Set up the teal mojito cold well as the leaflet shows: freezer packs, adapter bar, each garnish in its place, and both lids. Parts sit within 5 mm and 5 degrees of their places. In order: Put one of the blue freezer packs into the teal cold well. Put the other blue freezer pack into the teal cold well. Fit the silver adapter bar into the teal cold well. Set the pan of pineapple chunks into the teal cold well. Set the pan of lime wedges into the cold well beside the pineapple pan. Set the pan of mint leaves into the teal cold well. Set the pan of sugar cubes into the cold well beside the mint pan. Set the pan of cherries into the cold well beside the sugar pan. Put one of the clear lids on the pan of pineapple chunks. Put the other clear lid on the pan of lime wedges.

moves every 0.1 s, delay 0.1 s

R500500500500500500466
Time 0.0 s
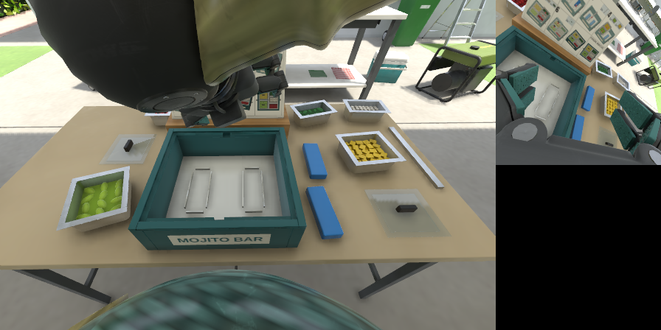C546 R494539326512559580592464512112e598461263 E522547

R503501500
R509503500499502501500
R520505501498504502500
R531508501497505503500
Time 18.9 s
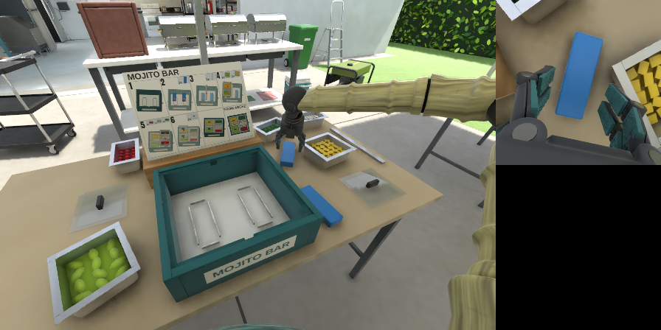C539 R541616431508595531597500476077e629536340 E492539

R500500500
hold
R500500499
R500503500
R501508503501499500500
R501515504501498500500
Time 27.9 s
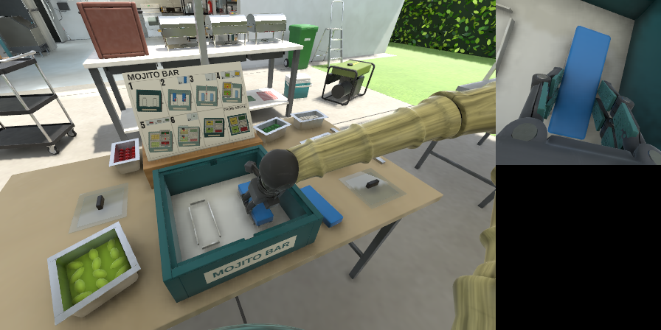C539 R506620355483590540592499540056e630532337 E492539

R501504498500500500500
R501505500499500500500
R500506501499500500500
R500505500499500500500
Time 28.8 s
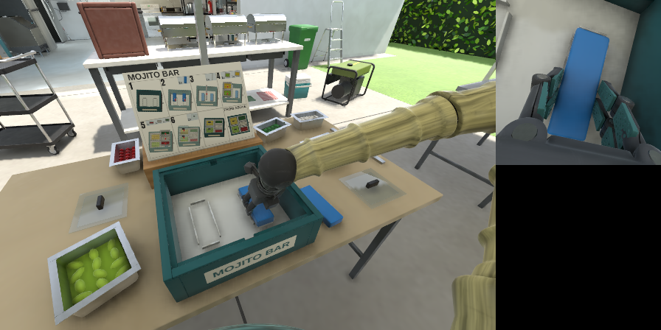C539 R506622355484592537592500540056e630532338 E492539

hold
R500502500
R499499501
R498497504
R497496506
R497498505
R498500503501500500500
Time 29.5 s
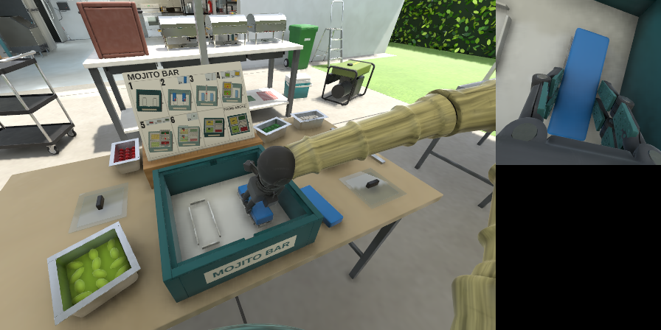C539 R505621357484592536592500540056e629531338 E492539

R500501502502500501500
R500501500503500501500
R500502499
R500502499502500501500
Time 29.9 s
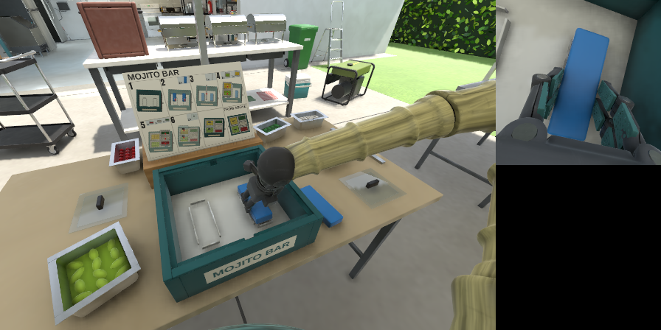C539 R505622357483591539592499540056e629532338 E492539

R500503499502500501500
R500502499502500501500
R500502499
R500501499
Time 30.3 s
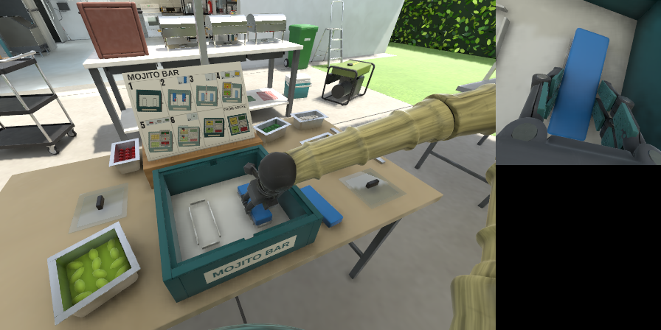C539 R505623357482589541592500540056e630533338 E492539

R500501499501500500500
hold
hold
R500502500500500500514
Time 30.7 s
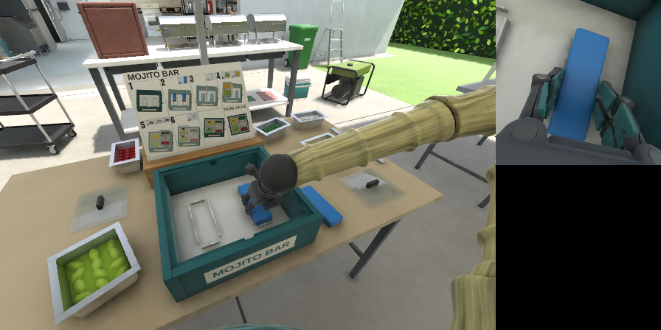C539 R505623357482589542592500540056e630533338 E492539

hold
hold
hold
R500499499
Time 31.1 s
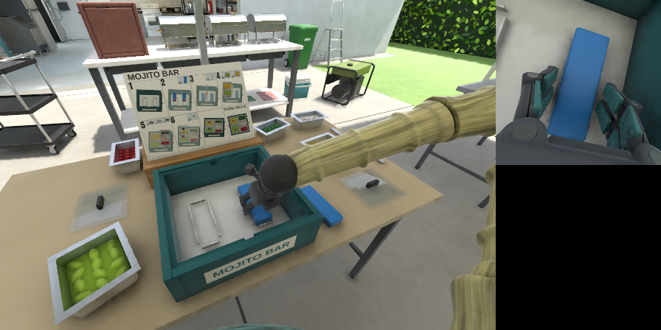C539 R505623357482589542592500540070e630534338 E492539

R499493499
R499486500
R499473501
R499462502e506483487
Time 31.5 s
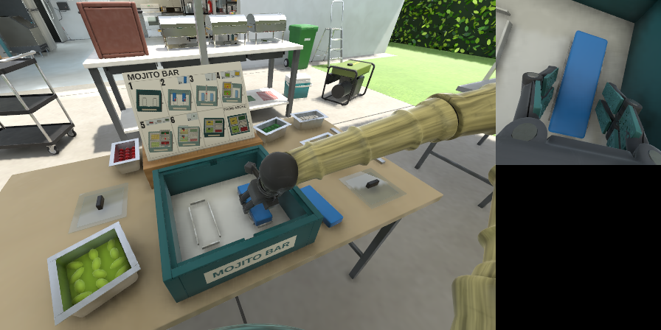C539 R505619357482589542592500540070e631530336 E492539

R501452505e509482483
R506450507499500499508e513483479
R519454506497499499500
R533462504496499499500
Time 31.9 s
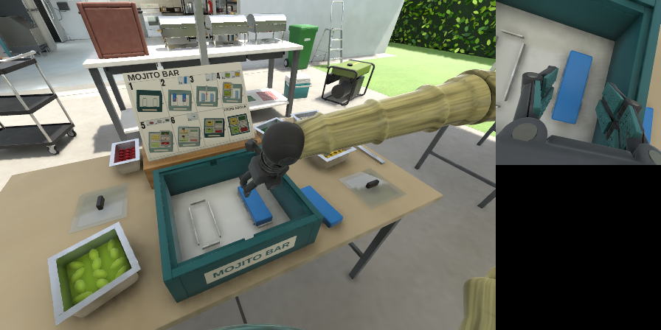C539 R507599359482589541591500541078e638524326 E492539

R545477502496499498500
R551490502496499498500
R554498502495498497500
R555502501494498497500e538535464
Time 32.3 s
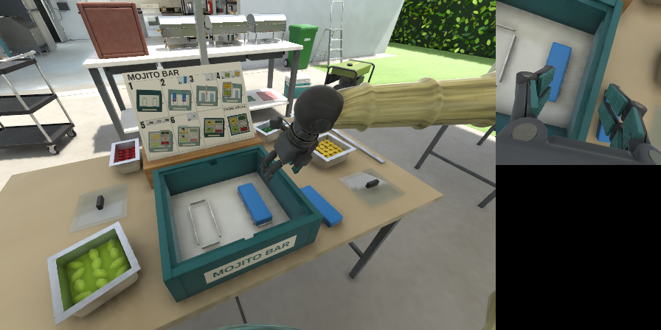C539 R527590360483592535591500542078e656532309 E492539

R555507501494498497500e535538465
R553513502495499497500e531537466
R545526502496499497500
R535538502497499497500
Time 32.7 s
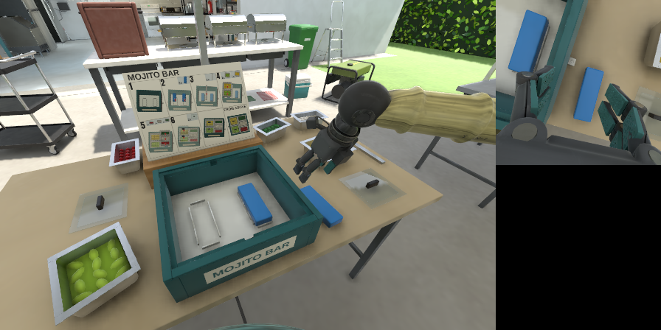C539 R550594361485595528589501545078e670549295 E492539

R522544501498500498500
R510542500
R503531499
R500519499500500499500
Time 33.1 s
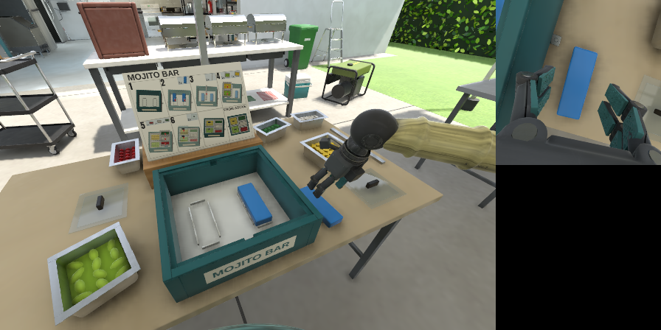C539 R559612362487596525589500546078e673557291 E492539

R499508499
hold
R499500500
hold
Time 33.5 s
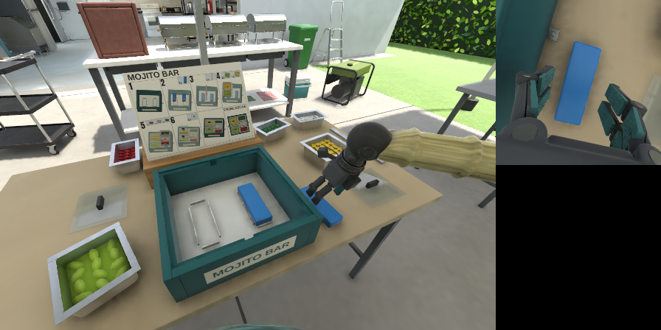C539 R558615362487596525589500546078e673557292 E492539

hold
hold
R499503501
R499508502
R499515503500499500500
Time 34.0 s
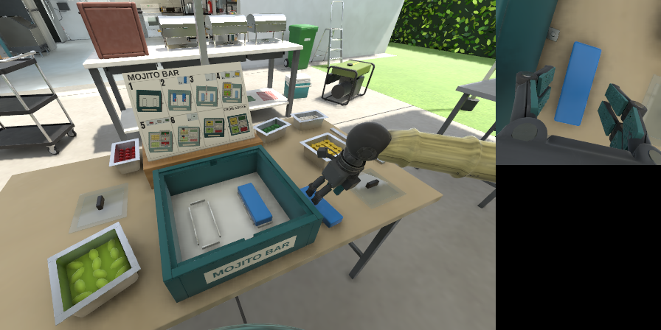C539 R558616362487596525589500546078e673558292 E492539

R499520503
R499520503
R499517502
R499512500
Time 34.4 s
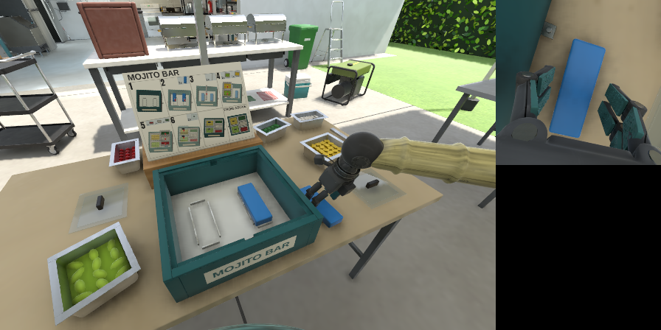C539 R558624364487596525589500546078e672559294 E492539

R499507500
R499503500
hold
hold
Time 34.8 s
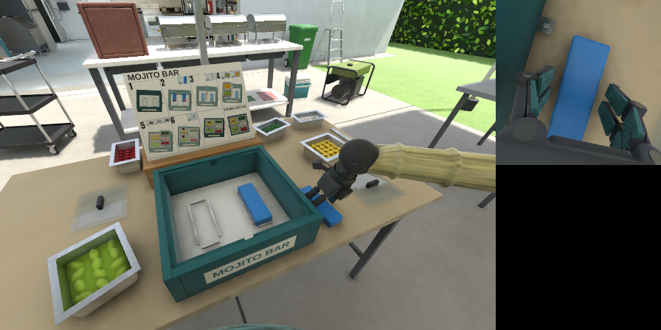C539 R558627364487596525589500546078e672559294 E492539

R499499500500500500460
R499500500500500500460
R500500500500500500460
R500500499500500500460
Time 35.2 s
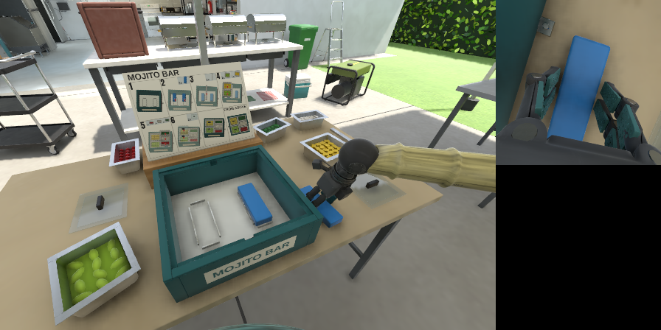C539 R558627364487596525589500546056e672559294 E492539

R500500500500500500490
R499500500500500500490
R499500500500500500490
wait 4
R500494500
R500486500
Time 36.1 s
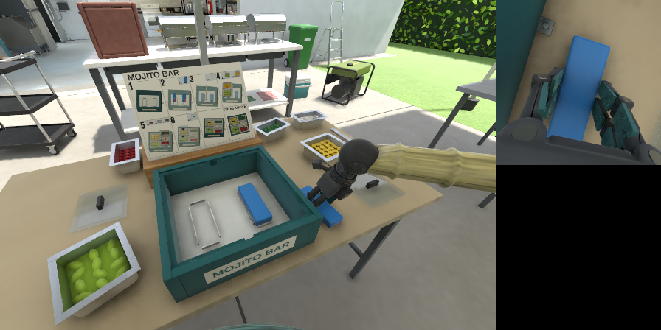C539 R558627364487596525589500546056e672559294 E492539

R499473500
R499462500
R499454500e499491498
R497448500
